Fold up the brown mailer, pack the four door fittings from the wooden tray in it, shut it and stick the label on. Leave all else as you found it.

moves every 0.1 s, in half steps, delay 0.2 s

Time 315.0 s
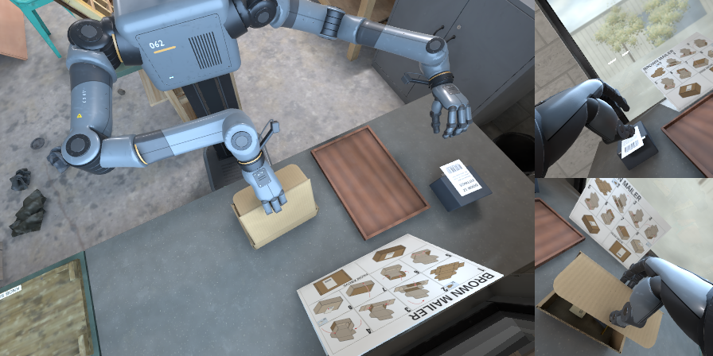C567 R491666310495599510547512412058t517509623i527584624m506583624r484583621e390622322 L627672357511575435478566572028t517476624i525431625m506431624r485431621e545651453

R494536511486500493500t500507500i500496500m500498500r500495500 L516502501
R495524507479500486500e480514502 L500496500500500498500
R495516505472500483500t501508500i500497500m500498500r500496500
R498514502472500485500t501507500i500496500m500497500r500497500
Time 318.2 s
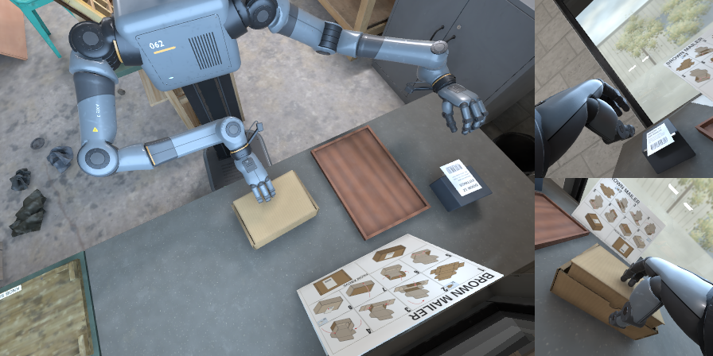C567 R484694323508599485545483412069t517506624i528591625m506592624r484589621e382641328 L639673359527564428478577560028t517476624i525431625m506431624r485431621e543657445

R497510505514500507500
R497512505511500506500
R498510502509500504500r500501500
R498508500507500503500m500500501
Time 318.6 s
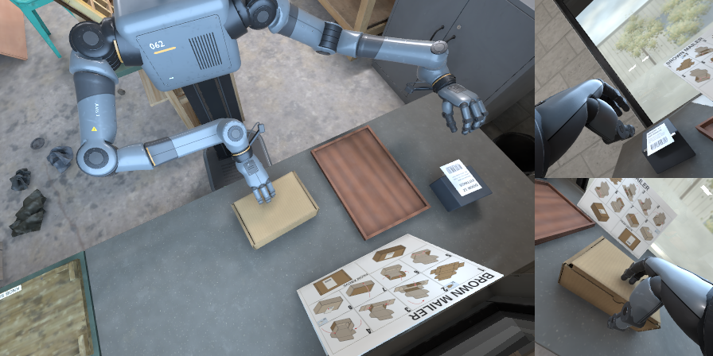C567 R483696325502600496546495411080t517500624i528594625m506599624r483594621e382639327 L639673359527564428478577560028t517476624i525431625m506431624r485431621e543657446

Rm500499501
Rm500497501
Rm500496500
R500494500t500503500i500497500m500498500r500498500
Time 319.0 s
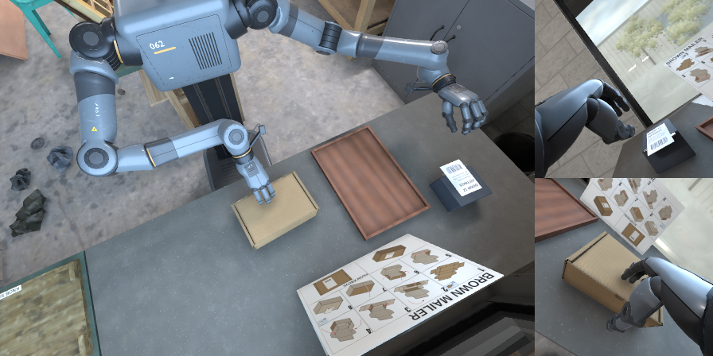C567 R483697325500600500546500411083t517498624i528595625m506601624r483595621e382640327 L639673359527564428478577560028t517476624i525431625m506431624r485431621e543657446

R500460500500498500500t500509500i499491500m500492500r501492500
R500424498500494500500t500512500i499488500m500488500r501489500
R494424493500482500500t500512500i499488500m500488500r501489500e480454484
R491440488500468500500t500511500i499488500m500488500r501488500
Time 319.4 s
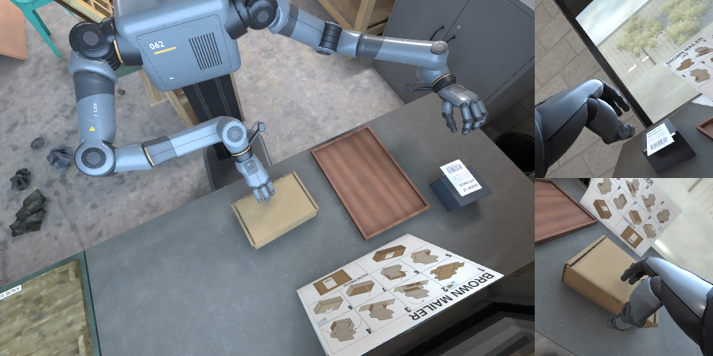C567 R483691325500600500547500412072t517504624i527589625m506595625r483591621e382638326 L639673359527564428478576560028t517476624i525431625m506431624r485431621e543657446

R489450478500462500500t500511500i499488500m500488500r501488500
R483456469500462500500t500509500i499489500m500488500r501488500
R479458459500464500500t500509500i500495500m500488500r500495500
R476462454500464500500t500499500m500499500r500495500
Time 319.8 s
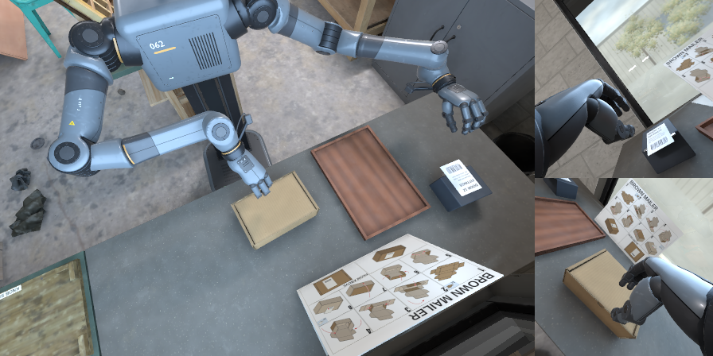C567 R481678322500600500567500425043t517517624i526574625m506579625r485576621e375629324 L639673359527564428478577560028t517476624i525431625m506431624r485431621e543657446

R473468449500466500500t501508498i499493498m500498499
R472470443500468500500t500502500i500498500m500497500
R468474437500470500500t500506499i500497499m500496499
R468480437498470500500t501513497i500494499m500494499
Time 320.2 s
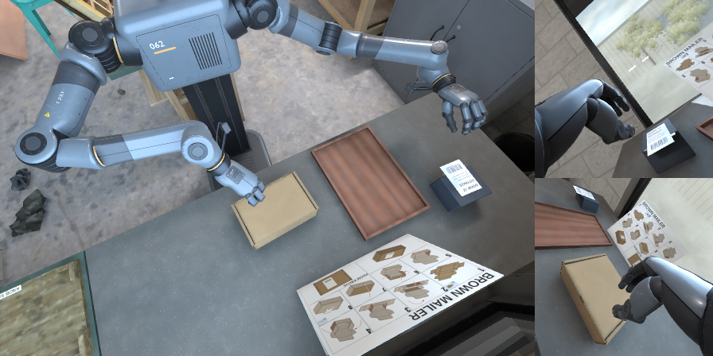C567 R475670311500600500584500446031t517523623i525568624m506573624r485570621e364620324 L639673359527564428478577560028t517476624i525431625m506431624r485431621e543657446

R468482435498472500500t500499500i500501500m500500501
R468486437500474500500t500506499i500497500m500498500
R469492441500478500500t499493502i500505501m500501501
R472494447498480500500
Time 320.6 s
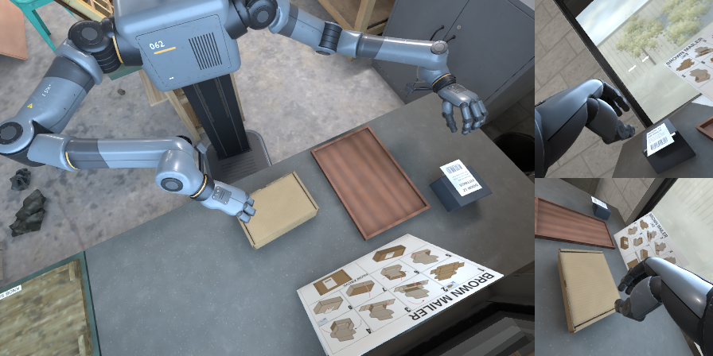C567 R468665297500600500594500466020t517530622i525565624m506569624r485569621e358613325 L639673359527564428478577560028t517476624i525431625m506431624r485431621e543657446

R476496452498482502500
R479498457500484502500
R483500467500488500500
R486500474498492500500
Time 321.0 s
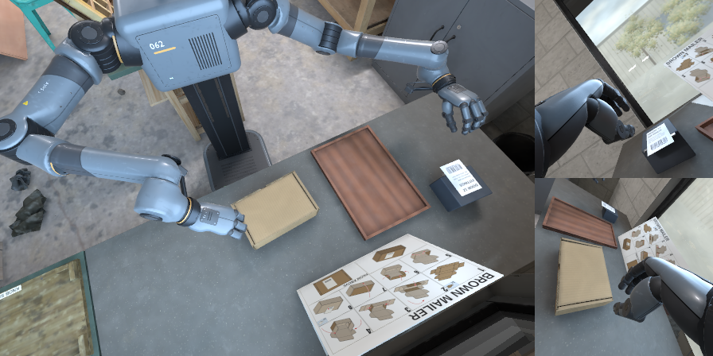C567 R462664286500600500598500481027t517525623i525569624m506569625r485569621e357611326 L639673359527564428478577560028t517476624i525431625m506431624r485431621e543657446

R493500485
hold
hold
hold
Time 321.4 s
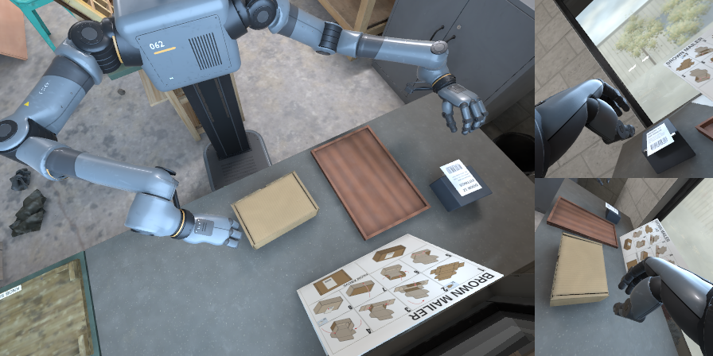C567 R460664282500600500599500486027t517525623i526569624m506569625r485569621e357611325 L639673359527564428478577560028t517476624i525431625m506431624r485431621e543657446

hold
L500500500
R500508500e502504500 L500510500e500506502
R500524500e502520500 L500526500e501522504
R500540500e500538500 L500540500e500538502
R500550500e500546500 L500548500e500546498
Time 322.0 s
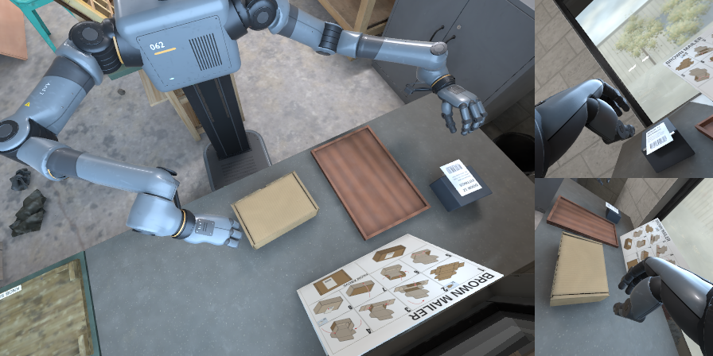C567 R460666282500600500599500486027t517525623i526569624m506569625r485569621e357612325 L639675359527564428478576560028t517476624i525431625m506431624r485431621e543657446

R500554500e500548500 L500552500e497546495
R498546500e500544500 L500544500e500542498
R498538500e500540500 L500538500e500540502
R500530500e500536500 L500530500e501540506
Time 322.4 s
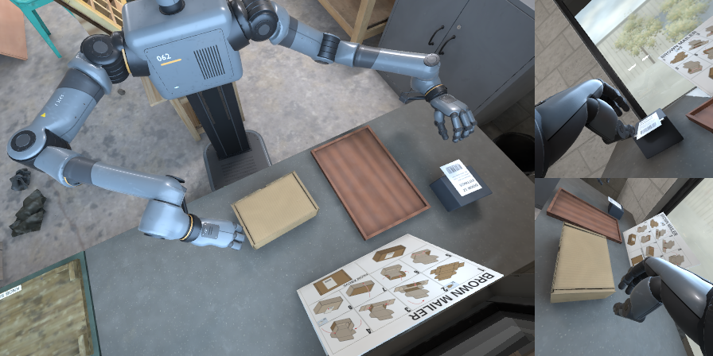C567 R460677282500600500599500486027t517525623i526569624m506569625r485569621e357621325 L639686359527564428478576560028t517476624i525431625m506431624r485431621e543667445

R500516500e502524500 L500516500e499524506
hold
hold
hold
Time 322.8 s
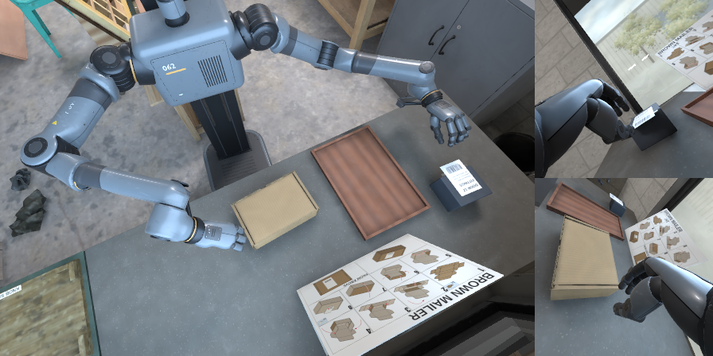C567 R460682282500600500599500486027t517525623i526569624m506569625r485569621e357629325 L640691359527564428478577560028t517476624i525431625m506431624r485431621e544674446

hold
L506536470
L512566440
L515552434498498502500
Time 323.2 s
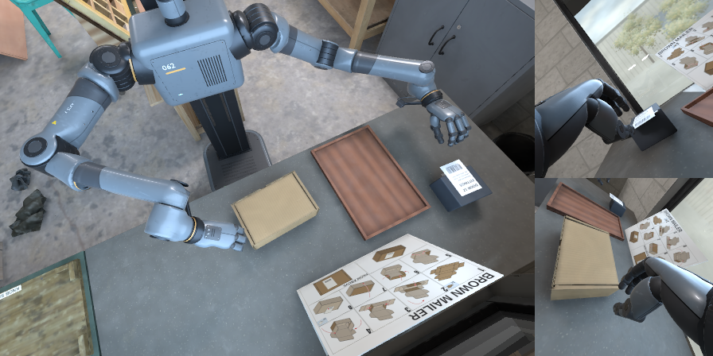C567 R460682282500600500599500486027t517525623i526569624m506569625r485569621e357629325 L640692359527564428478577560028t517476624i525431625m506431624r485431621e544674446

L517524443
L513508456
L510500469
L507500484
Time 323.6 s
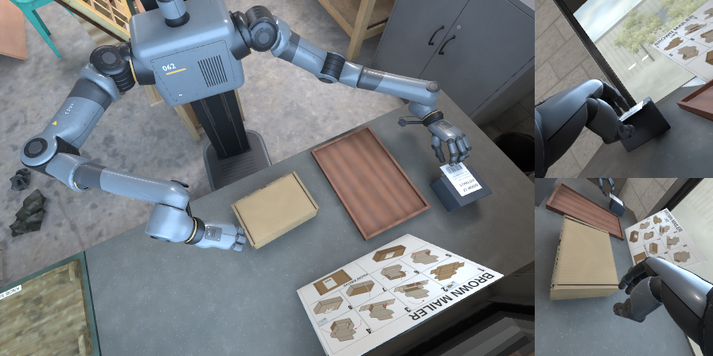C567 R460682281500600500599500486027t517525623i526569624m506569625r485569621e357629325 L643701345527564428476577559028t517476624i525431625m506431624r485431621e546674429

L505502493
hold
L500498502
Lt500496500i500504500m500502500r500503500
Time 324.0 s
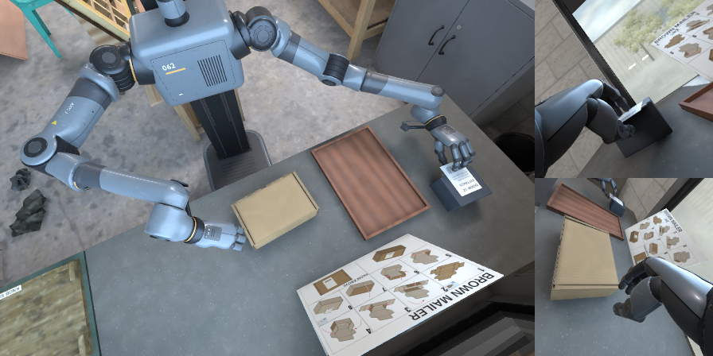C567 R460682282500600500599500486027t517525623i526569624m506569625r485569621e357629325 L644702342527564428476577560028t517476624i525431625m506431624r485431621e548670423

Lt500494500i499506500m500504501r500505500
Li499506500r500505500
Lt500495500i499506500m500505500r500505500
Lt500495500i499506500m500506500r500505500
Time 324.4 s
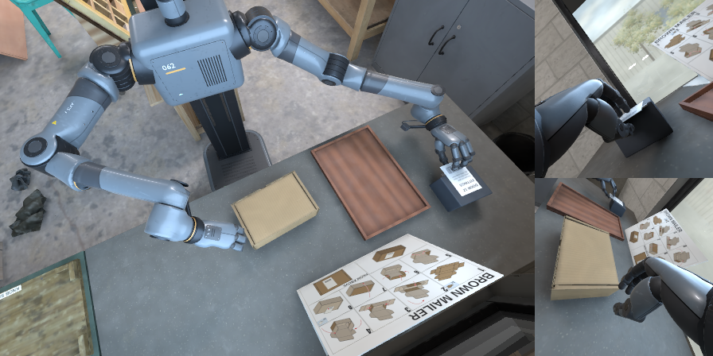C567 R460682282500600500599500486027t517525623i526569624m506569625r485569621e357629325 L645701342527564428476577560021t517472624i525436625m506433625r486434621e548670423

Lt500495500i499506500m500506500r500505500
Lt500495500i499507500m500506500r500505500
Lt500495500i499507500m500506500r500505500
Li500502499m500506499r500506500
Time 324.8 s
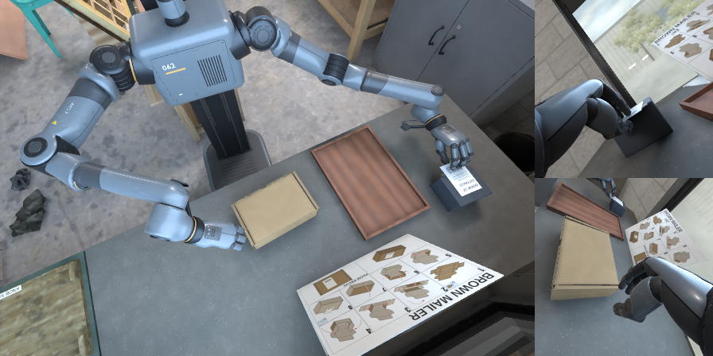C567 R460682282500600500599500486027t517525623i526569624m506569625r485569621e357629325 L645701342527564428476577560009t517466624i524442625m506440625r486440621e548670423

Lt500497499i500505498m500501499r501507500
Lt501491497i499507497m500502498r501507500
Lt501487496i499509497m500504498
Lt501485495i499510497r500503499
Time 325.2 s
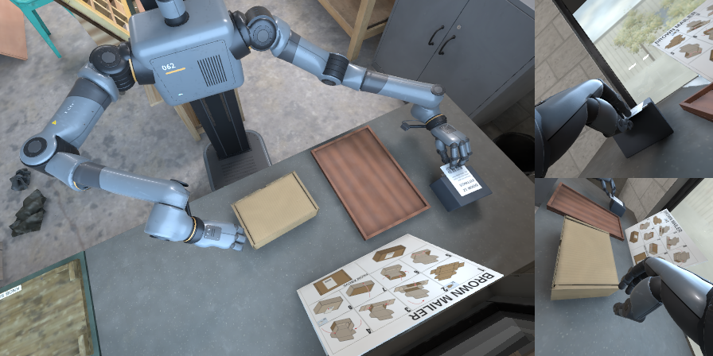C567 R460682282500600500599500486027t517525623i526569624m506569625r485569621e357629325 L644701342527564428476577559005t517465624i524444625m506443625r487447621e548670423

Lm500503499r500505498
R502500500
Li499510496m500504498
Lt502489496
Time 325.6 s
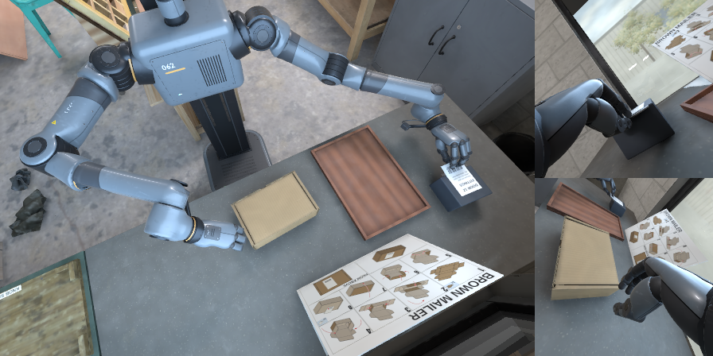C567 R460682282500600500599500486027t517525623i526569624m506569625r485569621e357629325 L644700342528563428477577559000t517462623i524446626m506444624r487447622e548670424

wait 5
L500500498
L501488496
L503472495
L503450493500500500500r500505497
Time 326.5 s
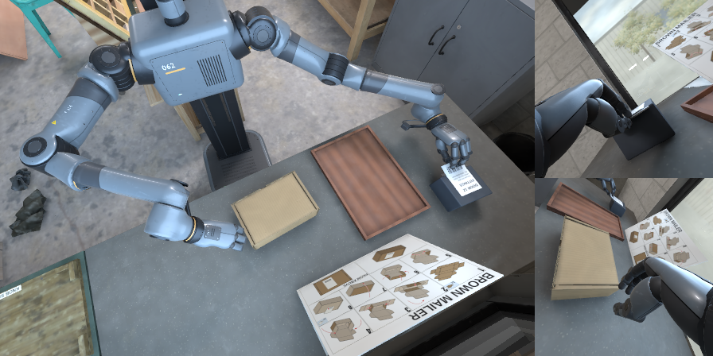C567 R460682282500600500599500486027t517525623i526569624m506569625r485569621e357629325 L644700342528563428477577559000t517461623i524446625m506446624r487448622e548671424

L504418491495500497500e509488525
L504400491493500495500t501492497r500501500e512482526
L497420495491500496500r500498501
L489458496491498498500
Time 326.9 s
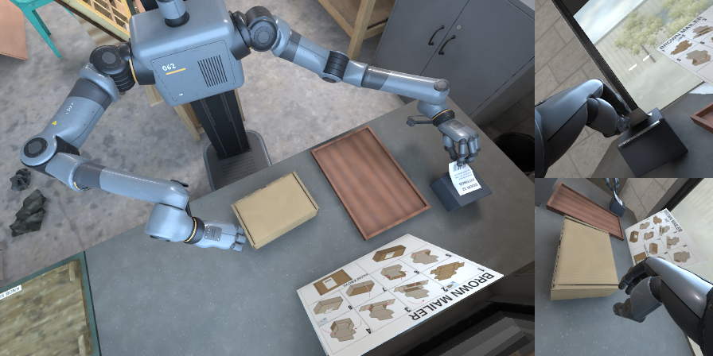C567 R460682282500600500599500486027t517525623i526569624m506569625r485569621e357629325 L645689340528563427477578558000t517460622i524448625m506446623r487453619e549669427

L476480495491494498500
L462484494493494495500
L445484493493494495500
L433484492491494496500
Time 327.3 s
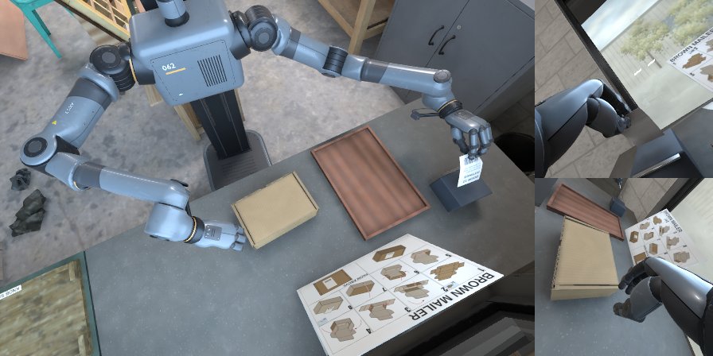C567 R460682282500600500599500486027t517525623i526569624m506569625r485569621e357629325 L643677339531557424478582553000t517460622i524448625m506446623r487451620e548671433

L420488488491496496500
L411488486493496495500e483492575
L403484484493496495500e516428597
L390486482491496494500e535386587
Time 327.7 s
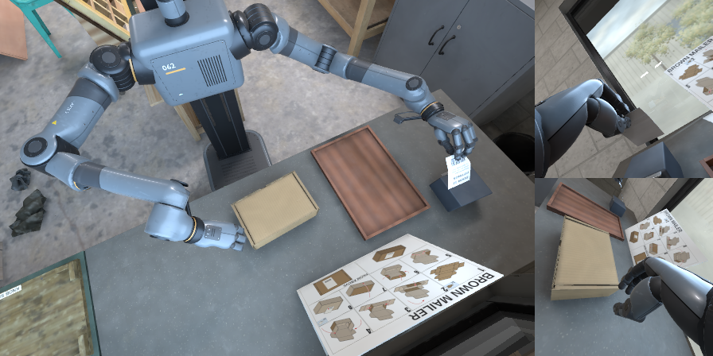C567 R460682282500600500599500486027t517525623i526569624m506569625r485569621e357629325 L628674337536552422479585547000t517460622i524448625m506446623r487451620e542676445

L382494482491496496500e524408554
L377496481491496498500e508450529
L377494479491494498500e501478516
L375494479493494495500e497498507
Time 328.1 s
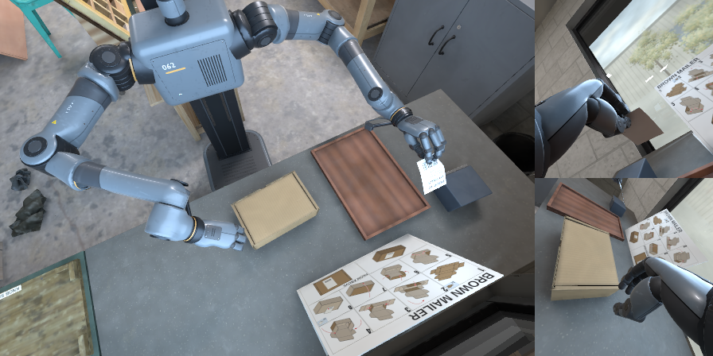C567 R460682282500600500599500486027t517525623i526569624m506569625r485569621e357629325 L605671333540546421480589541000t517460622i524448625m506446623r487451620e547657463

L373492480493496495500
L371494478491496496500
L371496478491496496500
L373496478493496495500t501493498m500504498
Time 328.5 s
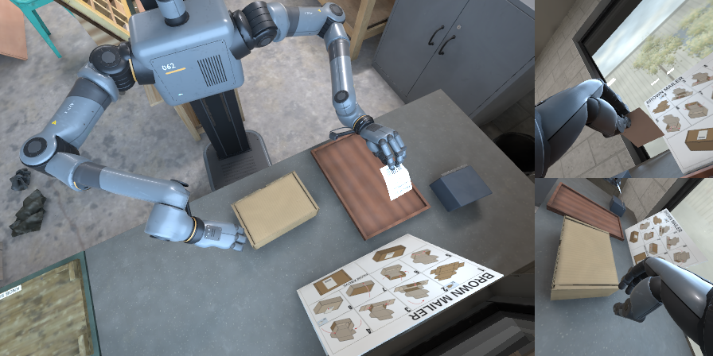C567 R460682282500600500599500486027t517525623i526569624m506569625r485569621e357629325 L576670329545540420481591535000t517460622i524448625m506446623r487451620e546656464

L377498479493496495500
L382498482493496495500
L388500483493498497500
L394500482494498499500
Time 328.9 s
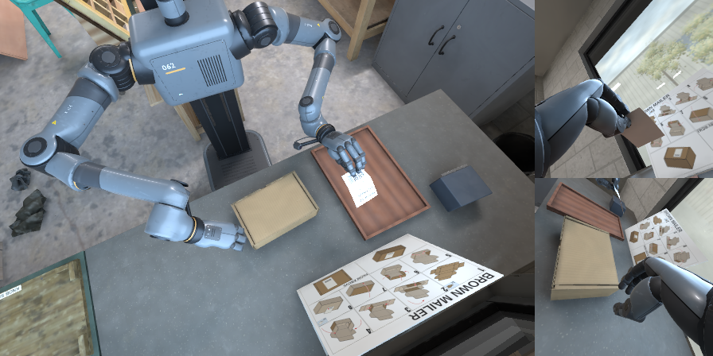C567 R460682282500600500599500486027t517525623i526569624m506569625r485569621e357629325 L548670325550534420482594529000t517460622i524448624m506446623r487451620e544668458

L398502483498500502500
L403506484503504505500
L405510483504506507500
L405512483504506507500
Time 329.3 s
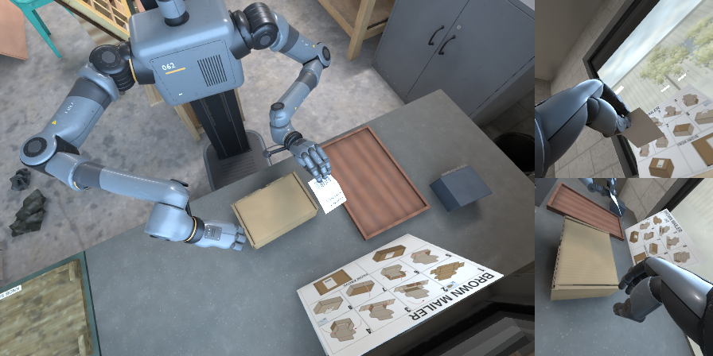C567 R460682282500600500599500486027t517525623i526569624m506569625r485569621e357629325 L524670321552531420482595525000t517460622i524448624m506446623r487451620e536682448

L405516483504506507500
L405518483506504507500
L405518483506504507500
L411518484504506507500
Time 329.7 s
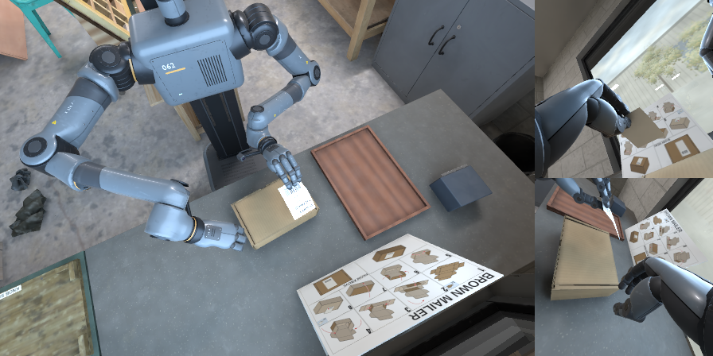C567 R460682282500600500599500486027t517525623i526569624m506569625r485569621e357629325 L503672317547536419478593529000t517460622i524448624m506446623r487451620e527691438

L445512491
hold
hold
hold
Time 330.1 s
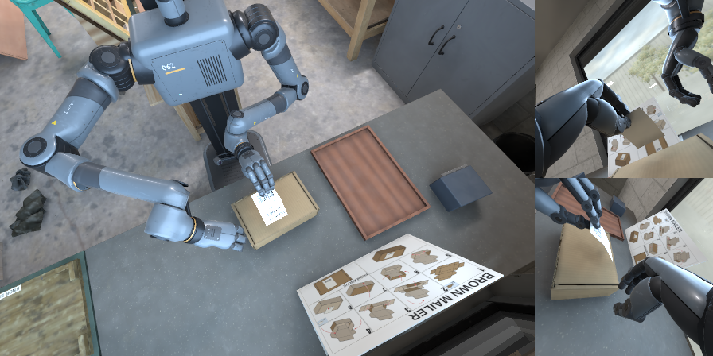C567 R460682282500600500599500486027t517525623i526569624m506569625r485569621e357629325 L485676314543540419475591532000t517460622i524448624m506446623r487451620e516698431

hold
hold
L502510491500498500500
L505522487500496500500
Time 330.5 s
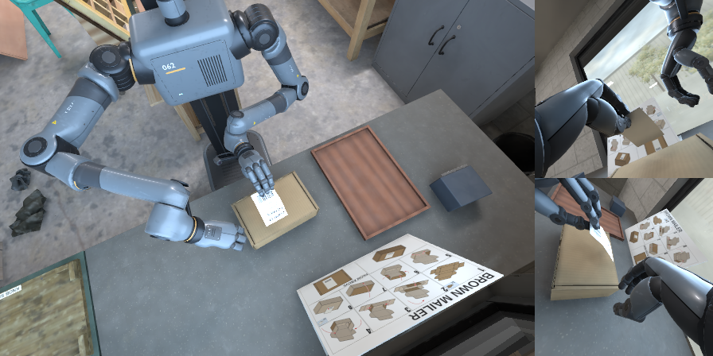C567 R460682282500600500599500486027t517525623i526569624m506569625r485569621e357629325 L485676314543540419475591532000t517460622i524448624m506446623r487451620e516698431

L504530489
R505502503 L501532496
R530506514502498500500 L499530504
R556510525 L496530511
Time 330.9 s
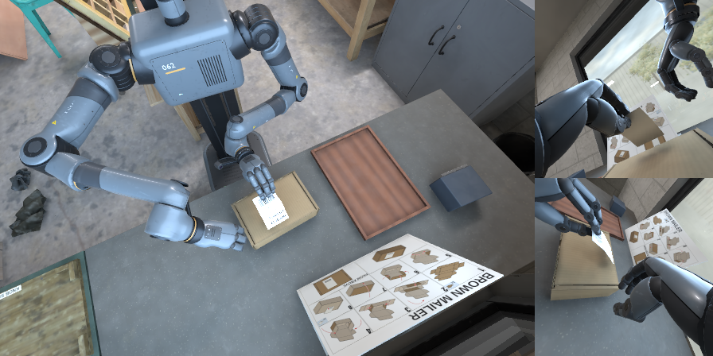C567 R460682282500600500599500486027t517525623i526569624m506569625r485569621e357629325 L486680312544540420474591532000t517460622i524448624m506446623r487451620e515698430

R568514531 L496530511502498502500
R568518533500498500500 L494530511
R564520533 L494530511504500501500t502493498i500506498m500504498
R564520533e547504492 L494528509505500503500
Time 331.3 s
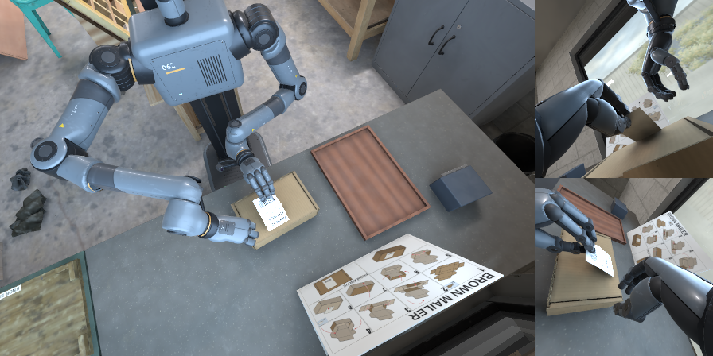C567 R470684286500600501599500487027t517525623i526569624m506569625r485569621e364631323 L485687314544541420474591532000t517460622i524448624m506446623r487451620e514698432

R569522538500498500500 L497516505
R570526540
R549528530
R524530517
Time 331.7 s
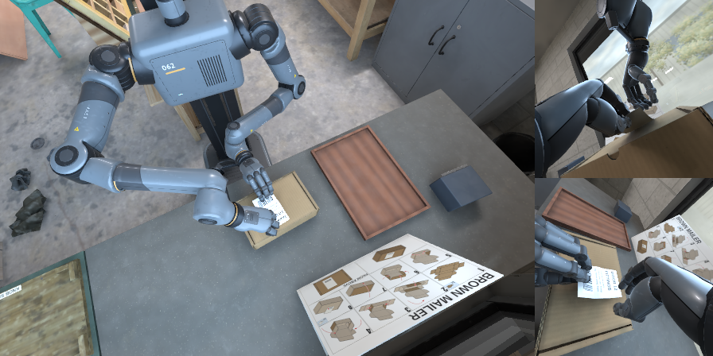C567 R485689294500600501599501488027t517525623i526569624m506569625r485569621e376633321 L484693316544543421472590534000t517460623i524448625m506447623r487451620e514699434

R508530507
R500526502
R498518500
R498516500500500500500
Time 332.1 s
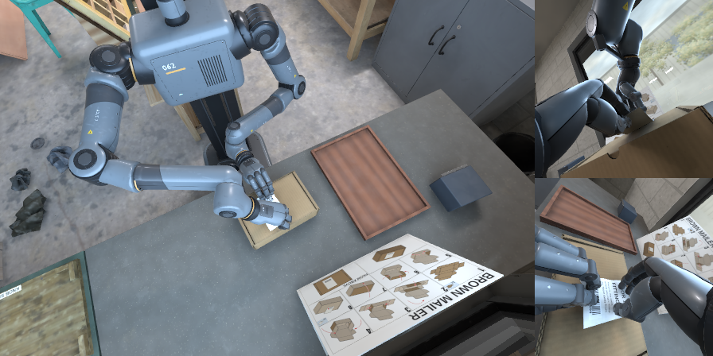C567 R493695298500600501599501488027t516525623i526569624m506569625r485569621e382637321 L484693316544543421472590534000t517460623i524448625m506447623r487451620e514699434

hold
Rt501499501 L500498500t501491497m500504498
Lt501493498i500505498m500503498
Lt500498499i500502499m500501499
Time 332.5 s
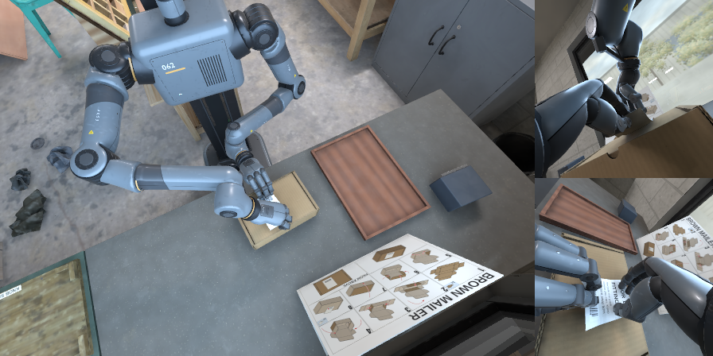C567 R493696298500600500599500488027t516525623i526569624m506569625r485569621e383637321 L484693316544543421472590534000t517461623i524449625m506447623r487451620e514699434

Lt500501500i500499500m500499500
Lt500501500i500498500m500498500r500498500
R496514501 Lt500501499i500497500m500497500r500497500
Lt500500499i500497500m500497500r500496500
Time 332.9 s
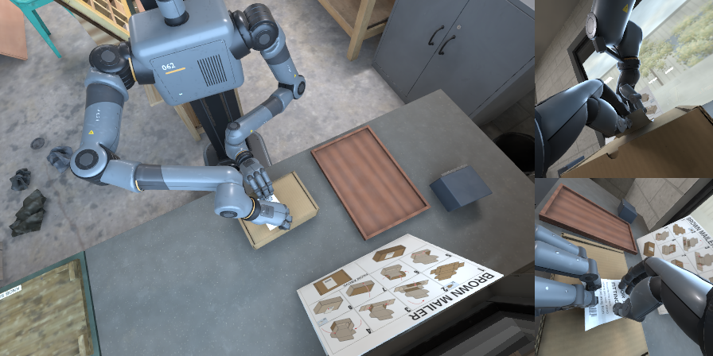C567 R493696298499600500599501488028t517525624i526569624m506569625r485569621e383637321 L484693316544543421472590534000t517463623i524449624m506447623r487451620e513699434

Lt500503499i501493500m500494500r499493500
Lt500503499i501492500m500495501r499491500
Lt500503499r499492501
Rt500499500 Lt500501500m500498502
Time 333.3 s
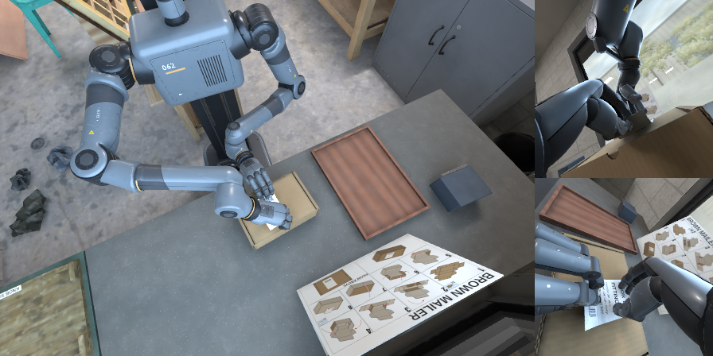C567 R493696298500600500599500488028t517524624i526569624m506569625r485569621e383637321 L484693316544543421472590534008t517468623i524445624m506443623r487446620e513699434

Lm500499501r500497501
L500496500t501498500
Rt501500499 L500496500502500500500t501497500r500499500
L500496500505502503500t501496500
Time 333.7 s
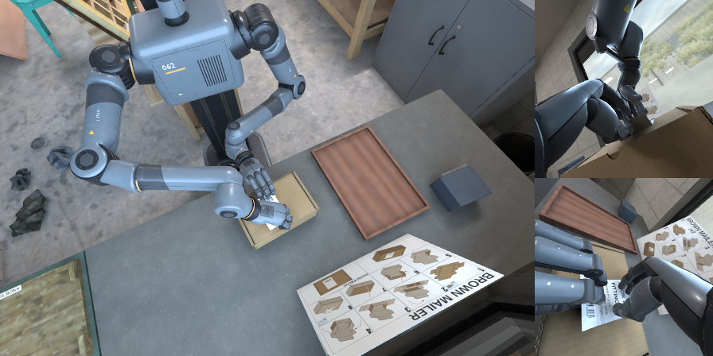C567 R493696298500600500599500488028t517524624i526569624m506569624r485569621e383637321 L484693316544543421472590534018t516473624i525438624m506438625r486439621e513699434

L498496500511502506500t501498499i500497500m500496500r500497500
L498496500523500512500e495502497
Rt500506499i500498500m500499500 L500496502535498519500m500497500
Rt501512498i500495499m500497500 L498496502539500520500
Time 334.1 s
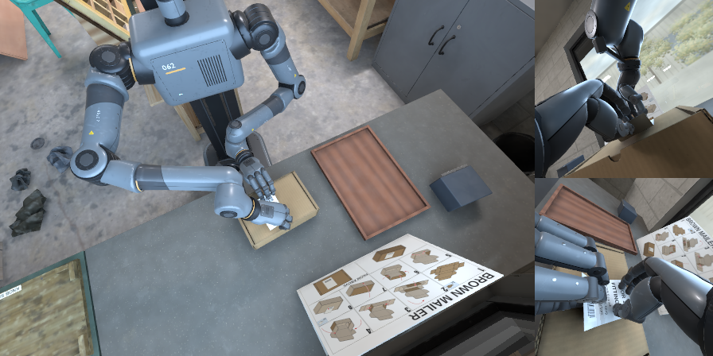C567 R493696298500600500599500488028t517524623i525568624m506568624r485569621e382637321 L484692316543548423471588538019t517473624i525438624m506438625r486437621e513699434

Rt501517496i499492498m500496499 L497496503537500521500t500497499
Rt501512497 L498496502537500521500
Rt499491502i500505501m500505501 L500498500537502521500t499498499
Ri501509502m500507502 L498500500535502519500
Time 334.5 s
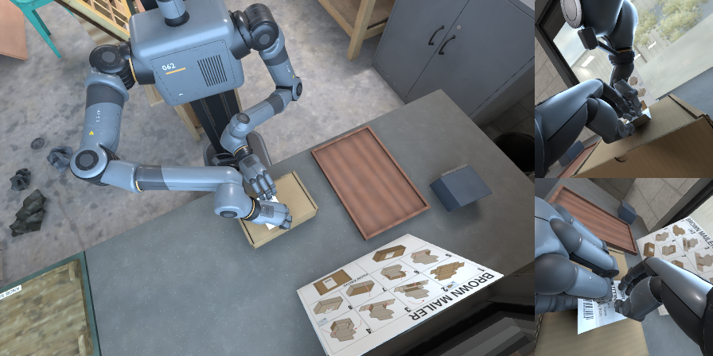C567 R493696299501600500599499488014t518534621i525565623m506565623r485569621e382637321 L484693316535572439459570559022t518473623i525436624m506435625r486435621e510700431

Ri501511503m500508503 L497498505530500516500
Rt499490502i501509502 L491494516521500512500t499500500
Rt499492502i501507502m500505502 L485492526511500506500
Rt499495501 L490496519
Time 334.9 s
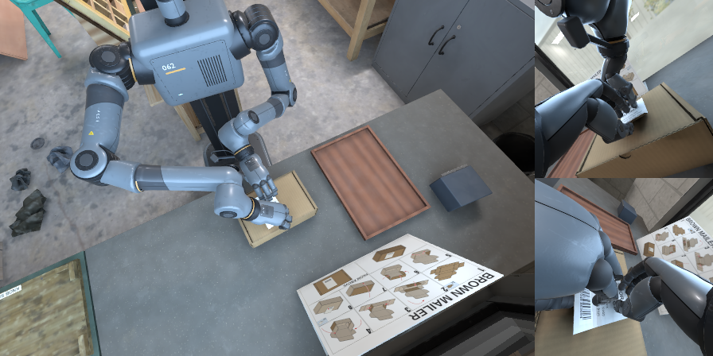C567 R493696298501600500599499488021t518529622i525567624m506568624r485569621e382637321 L484694317523589460451546574019t518471623i525435624m506435625r486435621e505701425

L499502504502500502500t500500501
hold
hold
hold
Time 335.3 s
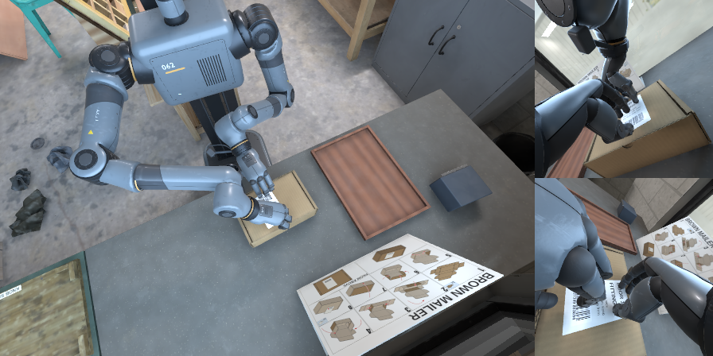C567 R492696298501600500599499488030t517523624i526570625m506570625r485569621e382637321 L481692321521591464450541576020t517472623i525435624m506435625r486435621e503702425

Rt499500500m500502501
L502502498
Ri500503500 L503502495
Rt500501500m500501501
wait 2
